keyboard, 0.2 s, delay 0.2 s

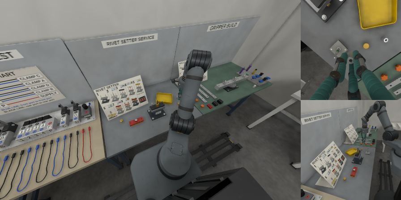R 261 651 596, -1 100 0, -41 0 91, 16. Camera 823, 0 75 66, 100 0 0

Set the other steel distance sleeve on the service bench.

> d37 f28 w7 x7
